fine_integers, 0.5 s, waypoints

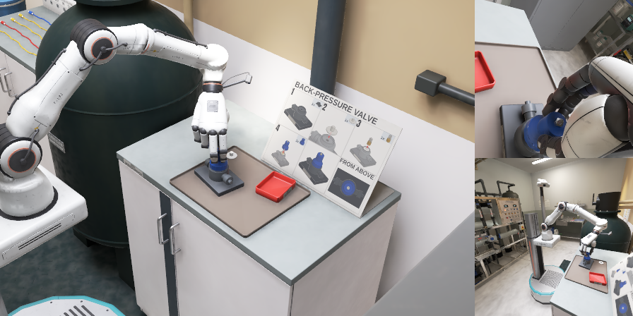R 605 -229 972, 1 -1 -100, -75 -66 0, 27, tips 22 44 176, 34 91 177, 9 93 177, -15 60 80, -31 59 73. Camera -477 -1286 2055, 60 54 -59, 68 -73 2
60522,-22857,97202,28596,-12969,241,2705,2197,4363,17574,3405,9104,17733,890,9292,17703,-1458,6001,8029,-3109,5922,7261

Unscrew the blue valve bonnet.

60312,-22878,97397,31166,2565,159,1214,2602,7962,16178,3042,7310,17144,837,7577,17004,-1454,6180,7940,-3027,5871,7283
